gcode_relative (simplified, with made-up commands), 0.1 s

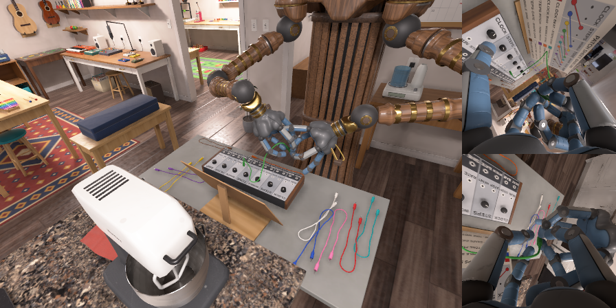R 616 15 324, -24 52 -82, 40 82 40, 36, tips 0 -27 179, 29 0 179, 0 28 179, -28 0 179. L 609 29 302, 35 -74 -57, 91 42 0, 4, tips 0 12 163, 117 0 177, 0 -12 163, -116 0 176. Base. Camera 1343 325 879, -62 -51 -59, -58 81 -9

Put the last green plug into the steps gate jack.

T1 G91 G1 X0.0 Y0.0 Z0.0 A0.0 B0.0 C0.0 S26.1
T1 M100 (thumb) 0.0 1.7 0.0
T1 M100 (index) -1.8 0.0 0.1
T1 M100 (middle) 0.0 -1.5 0.1
T1 M100 (ring) 2.0 0.0 0.0
T2 G91 G1 X0.0 Y0.0 Z0.0 A0.0 B0.0 C0.0 S0.2
